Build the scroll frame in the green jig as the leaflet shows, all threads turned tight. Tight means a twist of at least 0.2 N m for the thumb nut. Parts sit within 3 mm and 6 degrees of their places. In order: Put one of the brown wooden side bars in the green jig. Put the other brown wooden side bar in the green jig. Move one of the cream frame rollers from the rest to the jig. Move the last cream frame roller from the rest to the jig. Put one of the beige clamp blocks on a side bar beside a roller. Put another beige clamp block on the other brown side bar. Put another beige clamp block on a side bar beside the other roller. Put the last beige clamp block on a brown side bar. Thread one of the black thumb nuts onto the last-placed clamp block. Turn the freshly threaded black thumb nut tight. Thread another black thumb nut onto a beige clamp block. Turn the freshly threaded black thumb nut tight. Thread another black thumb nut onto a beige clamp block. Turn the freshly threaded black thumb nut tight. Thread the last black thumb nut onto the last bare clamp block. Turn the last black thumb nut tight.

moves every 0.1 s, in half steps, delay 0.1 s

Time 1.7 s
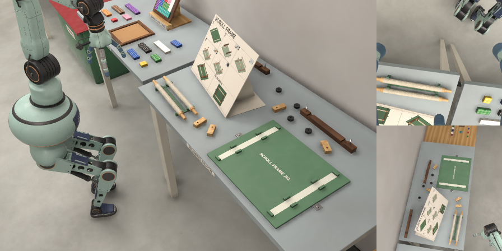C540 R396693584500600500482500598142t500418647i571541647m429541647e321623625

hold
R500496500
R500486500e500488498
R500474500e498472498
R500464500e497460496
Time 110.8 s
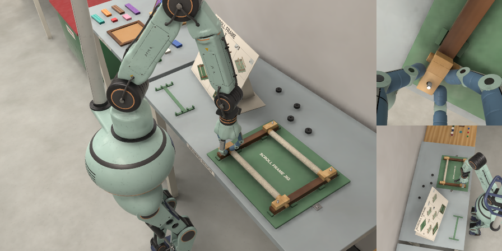C540 R512744501496600508553509415025t500471647i512509643m486510643e487600505

Ri505502501
R500498500i505502501
Rt500502500i505502501
Ri504502501
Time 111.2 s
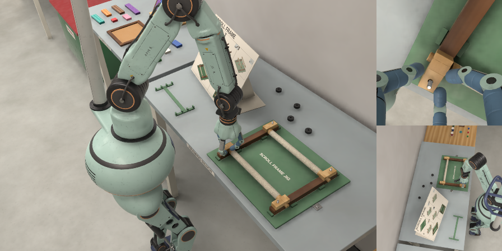C540 R512743501496600508553509415030t500469646i515510643m483511643e487600505

Ri502501501
hold
hold
hold
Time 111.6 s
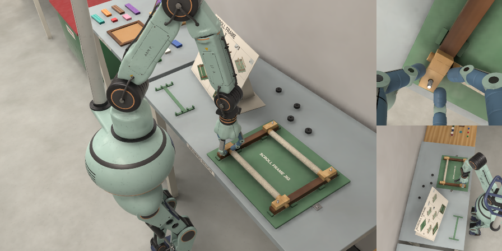C540 R512743501496600508553509415030t500472646i517511643m483511643e486600505

R500480500
R502458502t500501500i500500501m501499500
R512448510i504502501m496502501
R528452523500496500500t500500501i505502502m494502502
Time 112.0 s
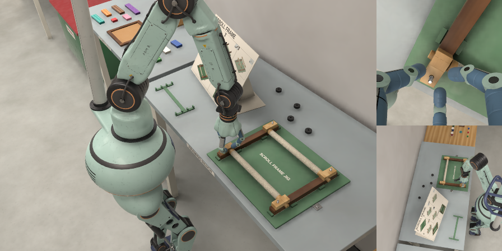C540 R512739501496600508553509415030t500472646i518512644m483511643e482597506

R553460544500484500500i506502502m494503503
R574472562500472502500m495502502
R593482573498460500500i503501501
R600490579498452498500
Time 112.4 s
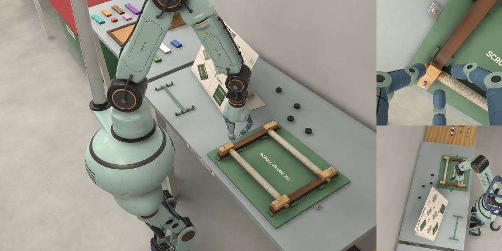C540 R523730510495600507562509422038t500472647i523513646m477513646e480595511

R603498581498448498500
R605506584500442498500
R603512585501438496500
R600514589501436496500
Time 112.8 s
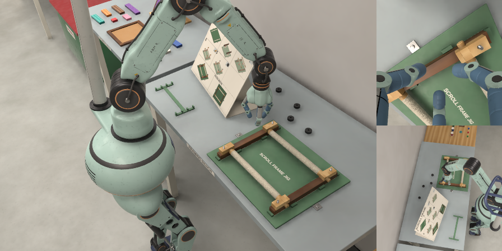C540 R545729527494600503587507451040t500472647i524514646m476514646e491603520

R591512595501436496500
R582510602501436494500
R572506610501436494500
R561502616501438494500
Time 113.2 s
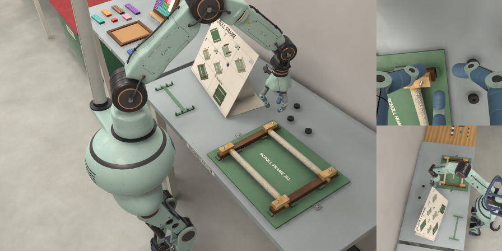C540 R565732548495600500600505497040t500472647i524514646m476514646e502616530

R551502623503438496500
R541504625503442496500
R523510624503450496500
R508516617503458496500
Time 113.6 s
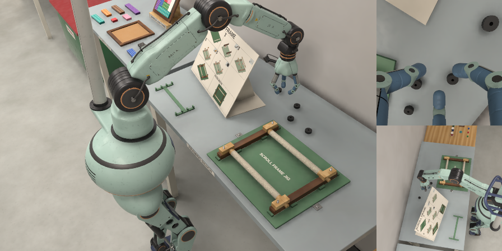C540 R576732574498600499591503542040t500472647i524514646m476514646e507631543

R497526599503468496500
R493536576502478498500
R493542550502488498500
R495542526
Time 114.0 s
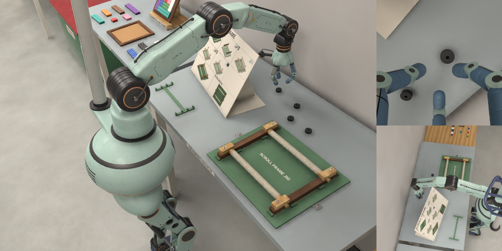C540 R576737596499600499577501563040t500472647i524514646m476514646e508643554

R498526512
hold
hold
hold
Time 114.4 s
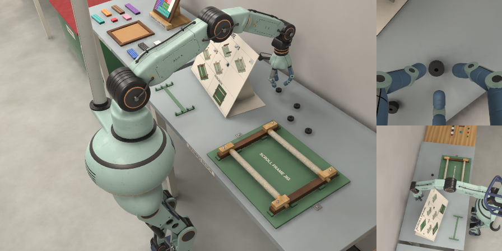C540 R576743599500600500576500565040t500472647i524514646m476514646e508647557

R501514494t500503499i498499500m502499500
R504526491t500507498i494496498m506497498
R503530492t500502500i498499500m501499500
R501526496t500504499i495497499m505497499
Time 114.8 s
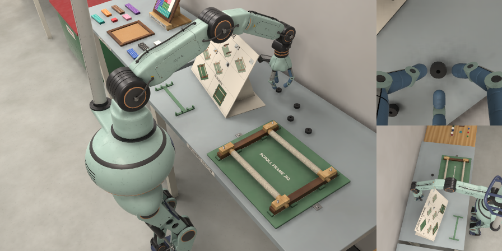C540 R576746598500600500576500564036t500475646i523513646m477513646e509649556

R500522498t500498501i502501501m499501501
R500516500
R500508500
hold
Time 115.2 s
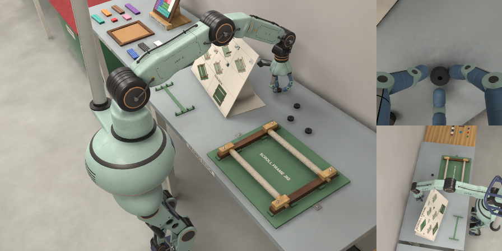C540 R576751598500600500576500564032t500476646i521512646m479512646e510651556

R500500500
Rt500505500i496498500m503498500
hold
Rt500505500
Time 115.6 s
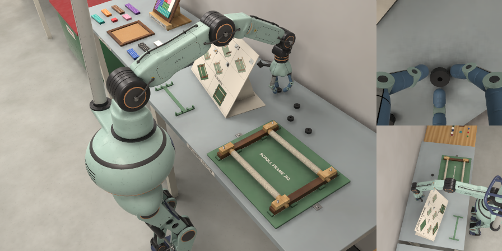C540 R576751598500600500576500564031t500477647i521512646m479512646e510651556

Rt500505500i496498500m503498500
Ri496498500m503498500
Rt500501500m503498500
Rt500502499i499498499m501499500
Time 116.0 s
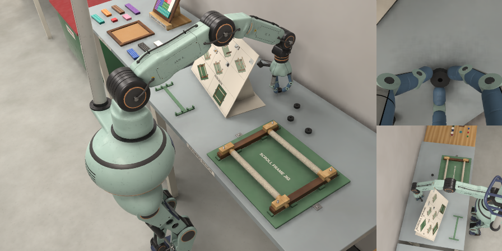C540 R576751598500600500576500564023t500481647i518511647m482510646e510651556

Rt500505498i495496497m505497498
Rt500506497i494496497
Rt500506497m506497497
Rt500505498i495496498m504498498
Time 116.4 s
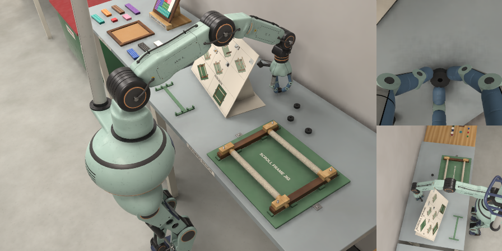C540 R576751598500600500576500564022t500482646i517510646m483510646e510651556

Rt500504499
hold
hold
hold
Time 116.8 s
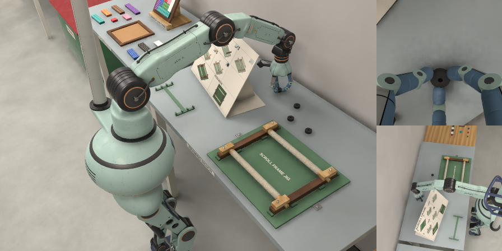C540 R576751598500600500576500564022t500482647i517510647m483510646e510651556

R500500502
hold
hold
hold
R498482502
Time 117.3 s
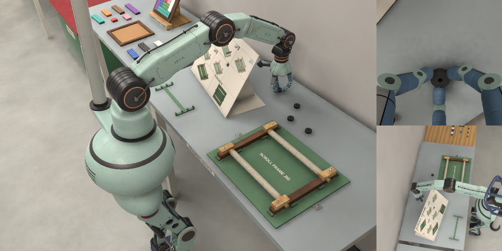C540 R576751598500600500576500564022t500482647i517510647m483510646e510652557

R498462502
R501454494
R507456483500498500500
R513462462500492502500
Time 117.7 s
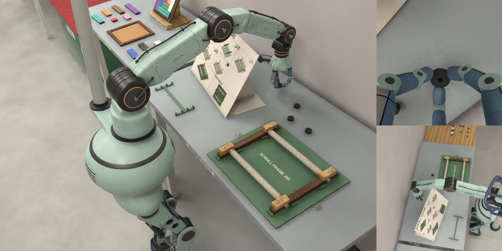C540 R576743597500600500576500565022t500482647i517510647m483510646e509647556

R517466438500486502500
R514478419500480500500
R504486407500472500500
R484492398500464500500
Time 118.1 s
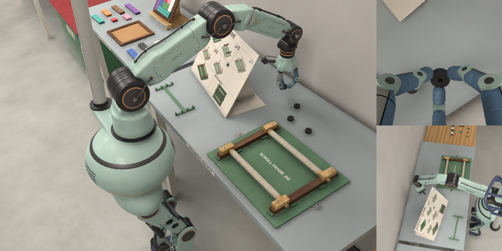C540 R579737583500600501568500574022t500482647i517510647m483510646e509640549

R464496392498458500500
R444498393498452500500t500505498i494496497m505498498
R431498398500448500500t500506498i494495497m506498498
R419494406500446502500i493495497
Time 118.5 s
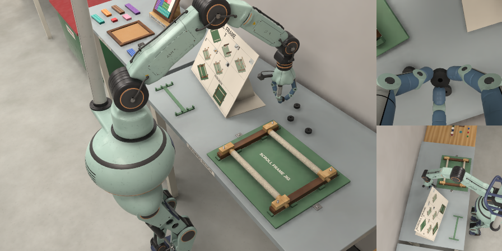C540 R570737560500600501540499592022t500482647i517510646m483510646e506625538

R412488411498444502500
R407482417498444502500m506497497
R406476420498444502500
R405474418498444502500
